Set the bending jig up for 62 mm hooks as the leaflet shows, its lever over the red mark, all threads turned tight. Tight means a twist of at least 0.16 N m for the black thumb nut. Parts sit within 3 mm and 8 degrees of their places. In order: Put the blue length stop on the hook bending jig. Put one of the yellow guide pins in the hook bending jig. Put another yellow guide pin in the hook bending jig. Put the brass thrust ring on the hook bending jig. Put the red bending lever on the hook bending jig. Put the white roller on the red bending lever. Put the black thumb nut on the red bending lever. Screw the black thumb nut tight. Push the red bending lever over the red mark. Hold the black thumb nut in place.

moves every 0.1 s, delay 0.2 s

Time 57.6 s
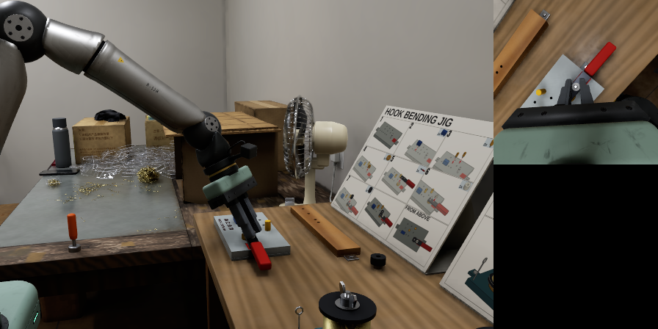C512 R504584469544588482447509416015e406485451

hold
hold
hold
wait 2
R500497500
R499493501
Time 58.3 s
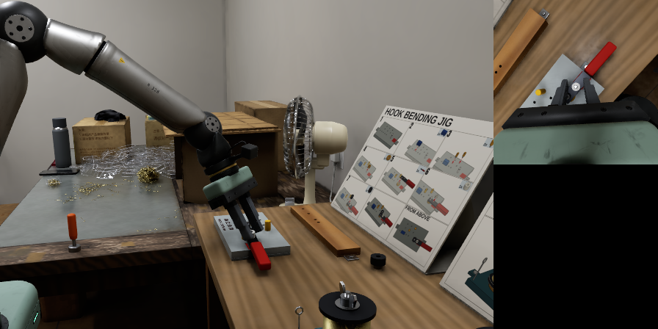C512 R504584469543589482447509416030e407486451

R498488500500499500500
R500485499500498500500
R509486496499496499500
R520490493499493500500
R533495489498489500500
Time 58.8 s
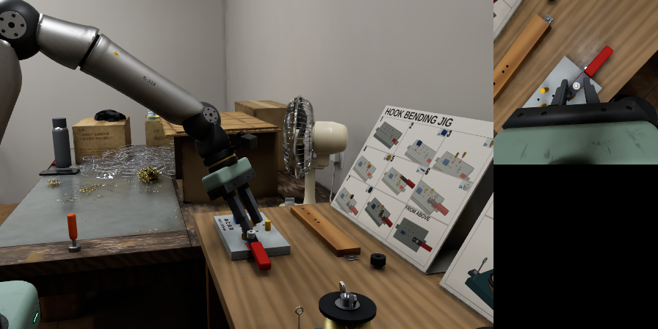C512 R505578468544588483450508414030e405484448

R544499485498485499512
R549501484498484499500
R549501483498484499500
R550501484498483499500
R550501483498483499500
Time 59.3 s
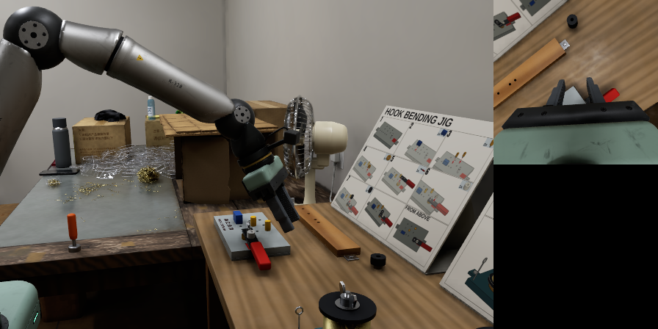C512 R528577460548588492474505404042e419490445

R550502483498484499500
R548502484498484499500
R542503486498486499500
R534504488498488499500
R523506493499492499500
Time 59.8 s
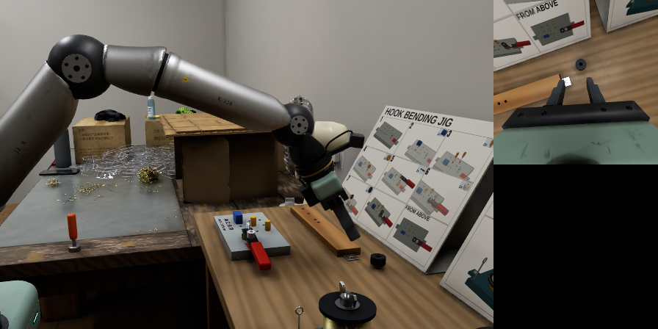C512 R554578451549587502504501400042e439503435

R513507496
R506506500500499499500
R503504500
hold
hold
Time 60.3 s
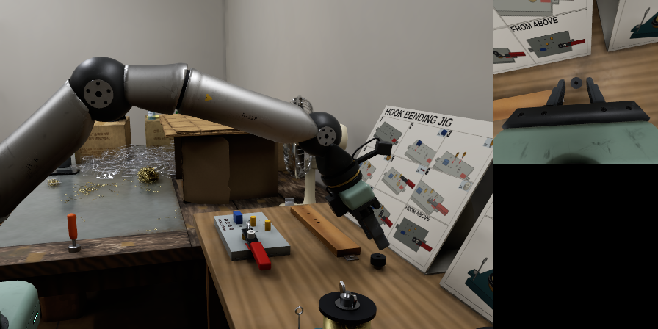C512 R561581449550587505511500401042e445509432

hold
R500506500
R501511500
R503515501
R504516501
R504514500
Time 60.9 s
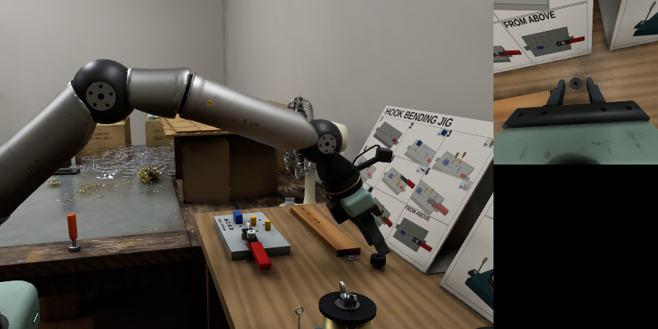C512 R562585449550587505511500401042e446510432

R503510500
R501505500
hold
hold
R500499500500500500475
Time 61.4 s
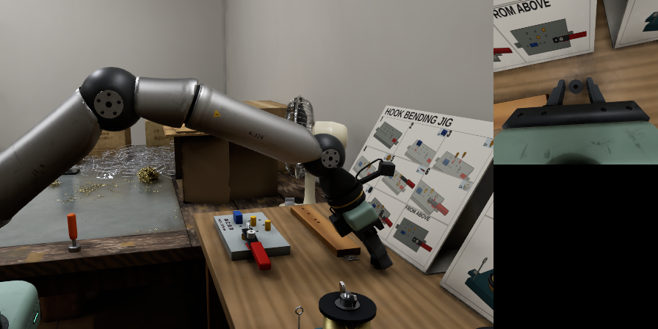C512 R563590450550587505511500401042e448513433

hold
hold
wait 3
R500498500
R500494500
R498488500
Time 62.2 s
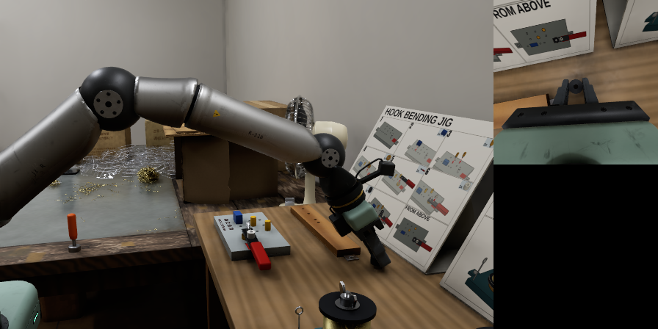C512 R563590450550587505511500401026e448512433

R495485502500499500500
R486484507500498500500
R475486511500497500500
R463487517500496500500
R454490520500495501500
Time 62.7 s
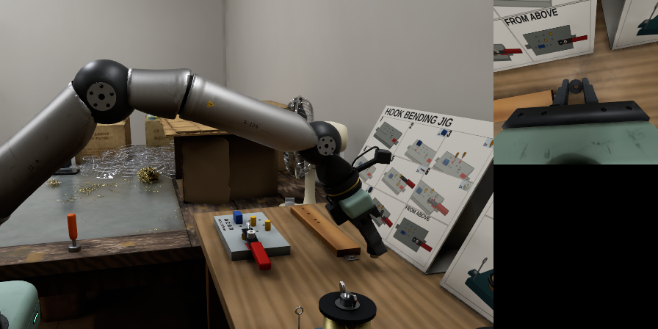C512 R559583452550586506513500401026e442506433

R451491523500494501500e464471498
R450491522500494501500
R450491522500494501500
R450490523500494500500
R451491523500494500500
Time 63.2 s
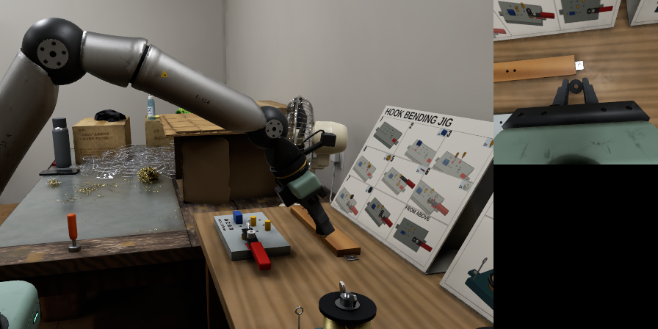C512 R533577463549587511523500403026e422490433

R451491522500494501500
R456493520500495501500
R464496516500496501500
R477501511500497501500
R488504506500498500500
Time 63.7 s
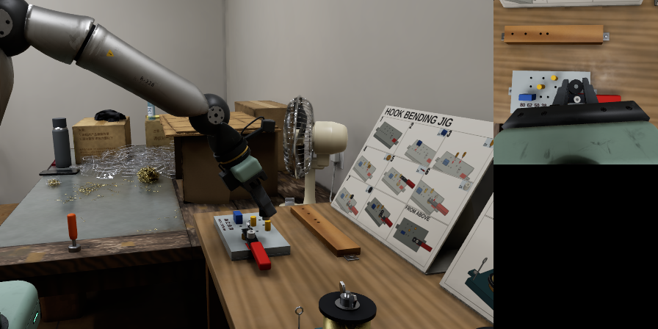C512 R508573474548586516533500406026e403482434

R495505503500499500500
R498504500
hold
hold
hold
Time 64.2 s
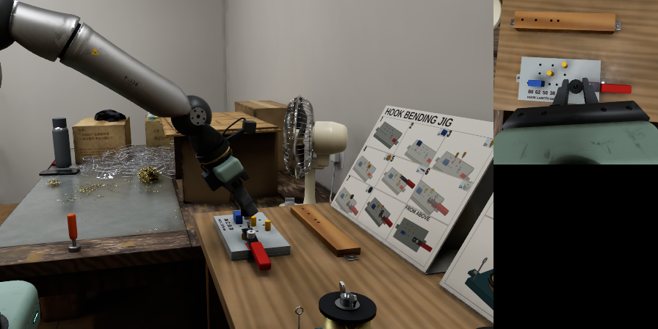C512 R503574477547587517535500406026e402481434

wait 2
R500501501
R500502501
R500503500
R500504499
R501505500
R501505500
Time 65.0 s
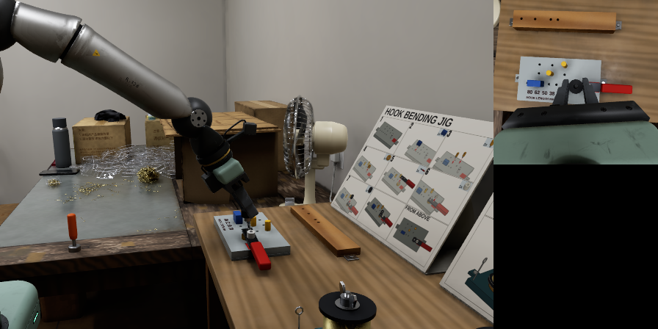C512 R503575477547587517535500406026e402481434

R500507500
R499508500
R500507500
R500504500
R500503500
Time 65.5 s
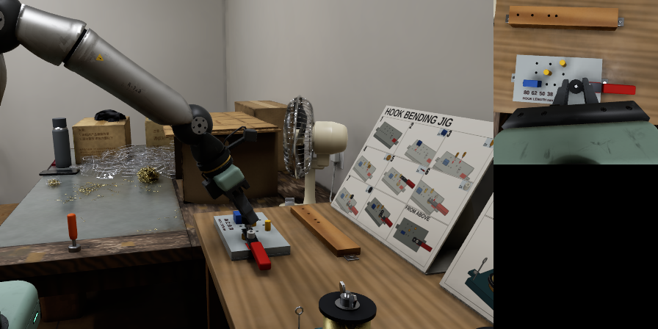C512 R503579477547587517535500406026e404482435

hold
hold
R500501500500500500516
hold
hold
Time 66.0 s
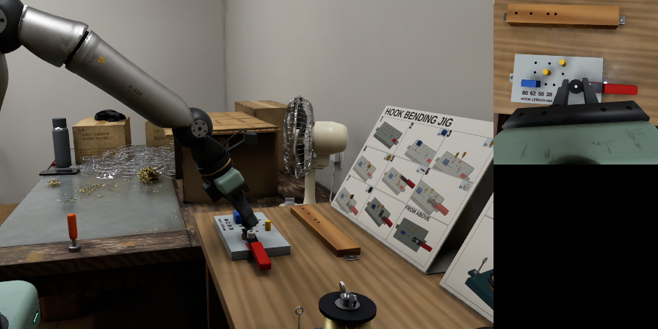C512 R503580477547587517535500406028e405482435

hold
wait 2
R499500500498497504500
R499500500495492508500
R499501500491487513500
R498500500488482518500
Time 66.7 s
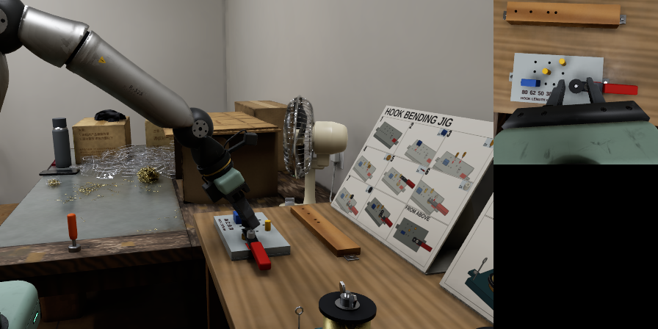C512 R502580477543589517539499408042e407483434

R498500500487480521500
R498500499487481520500
R498500498490486515500
R498500499493491510500
R499499500496495505500
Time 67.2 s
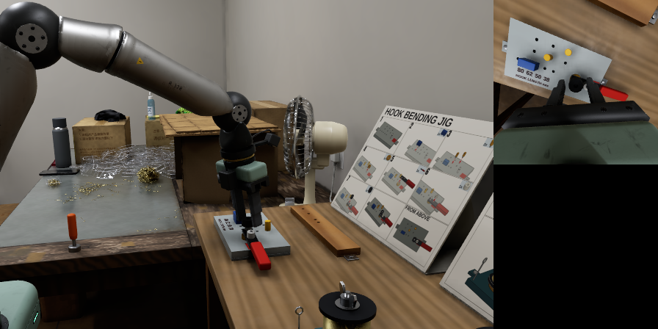C512 R502580476507600504567498426042e423491436

R500500500
hold
hold
R500500500500478500500
R500500500500455501500
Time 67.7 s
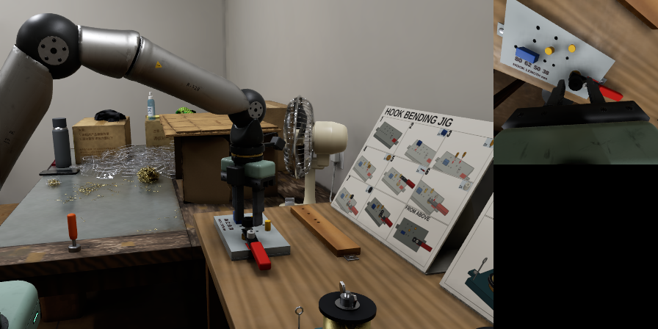C512 R501580476500600500572499430042e425492437

R500501500500447501500
R500501500500447500500
R500500500500447500500
R500500500500447500500
R500500500500447500500e507504485
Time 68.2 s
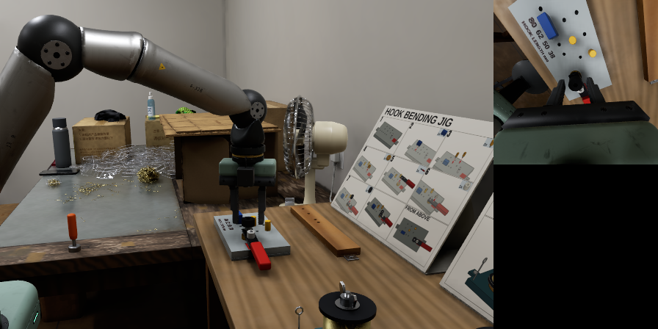C512 R501580476500600500600500507042e428493432

R500500500500446500500
R501500500500446500500
R500500501500447500500
R500500500500447500500
R500500499500447500500
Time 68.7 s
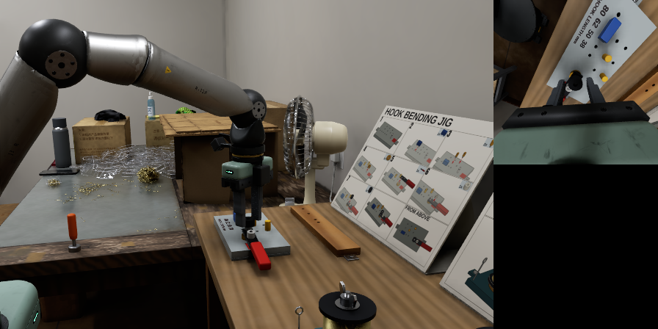C512 R501580476500600500546500589042e432496424

R500500500500447501500
R500500500500450501500
R500501500500469500500
hold
hold
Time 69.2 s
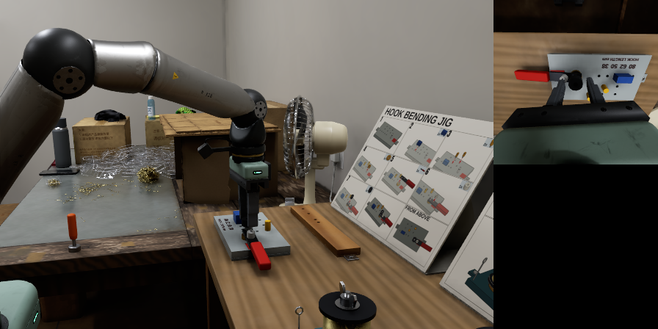C512 R501580476500600500455500589042e435500418

R500500500501500500473
hold
hold
hold
R500500500500504500500
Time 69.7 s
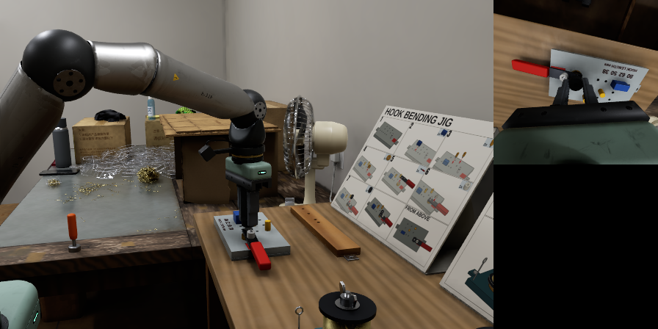C512 R501580476500600500452500588025e435499418

R500500500500524500500
R500500500500544500500
R500500500500553500500
R500500500500555500500
R500500500500555500500
R500500500500555500500
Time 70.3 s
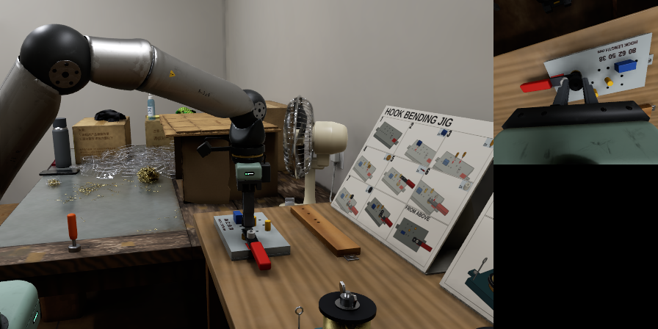C512 R501580476500600500516500599025e432496424

R500500500500555500500
R500500501500555500500
R500500501500555500500
R500500501500555500500
R500500501500555500500
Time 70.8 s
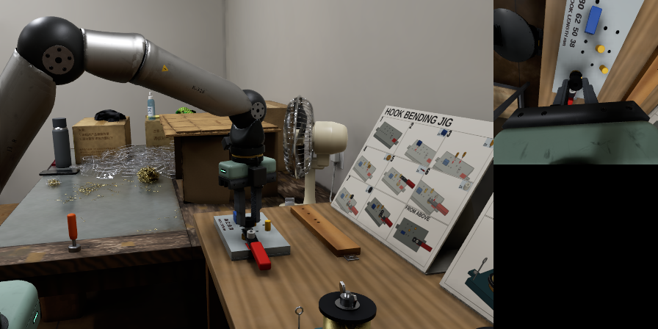C512 R501580476500600500593500536025e428493431

R500500501500555500500e496498508
R500500501500555500500
R501500501500555500500
R501500501500554500500
R501500501500555499500
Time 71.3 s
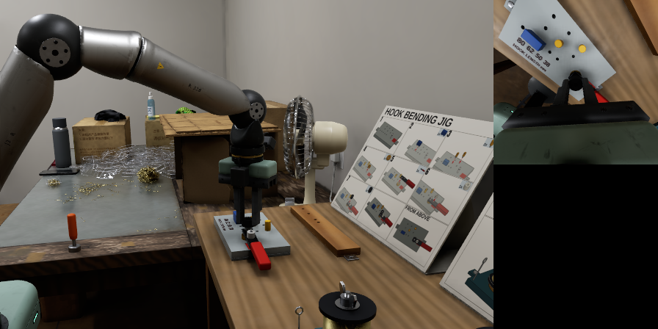C512 R501580476500600500584500445025e426492435

R501500500500555499500
R501500500500555500500
R501500500500555500500
R501500500500555499500
R501500500500555499500
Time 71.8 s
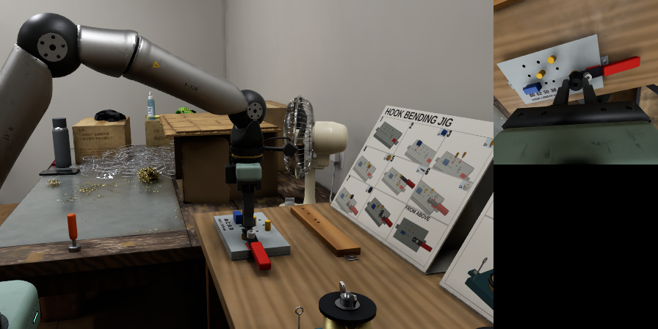C512 R501580476500600500484500401025e423491442

R501500500500555500500
R501500500500555500500
R501500500499555500500
R501500500499555500500
R500500500500555500500
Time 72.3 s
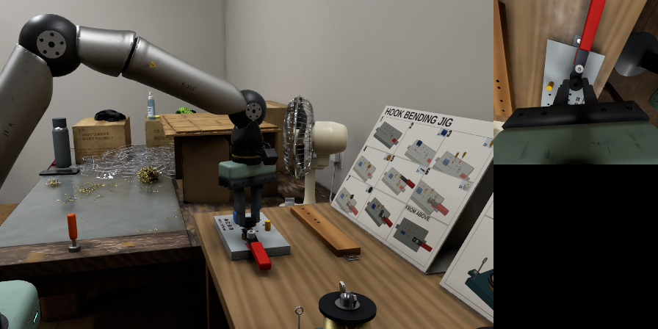C512 R501580476500600500407500464025e421491448

R500500500500555500500
R500500500499555500500e498501507
R500500500500555500500
R500500500500551500500
R500500500500531500500
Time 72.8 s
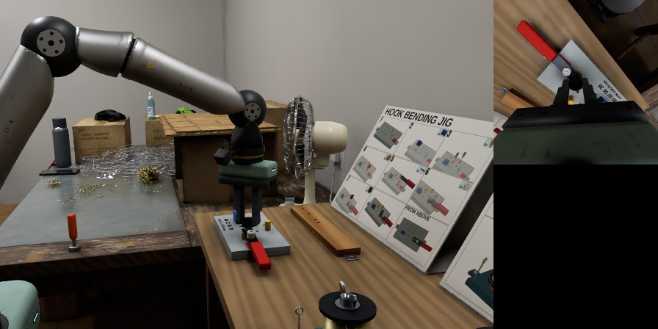C512 R501580476500600500422500563025e419492452

R500500500500511500500
hold
hold
R500500500500500500510
hold
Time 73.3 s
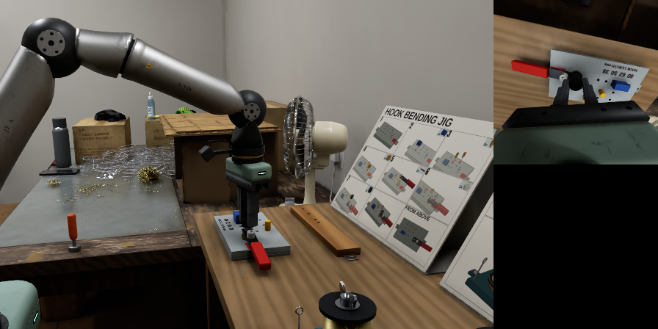C512 R501580476500600500452500588025e419492454

hold
hold
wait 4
R500500500500496500500
R500500500500476500500
R500500500500456500500
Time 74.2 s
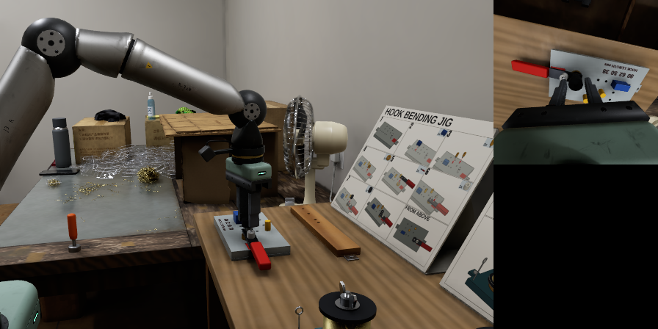C512 R501580476500600500452500587035e419492454

R500500499500447500500
R500500500500445500500
R500500500500445500500
R500500500500445500500
R500500500500445500500
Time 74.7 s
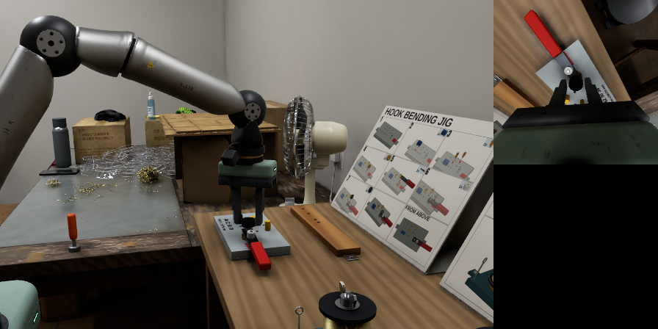C512 R501580476500600500402500520035e420491450

R500500500500445500500
R500500500500445500500
R500500500500445500500
R500500500500445500500
R500500500500445501500
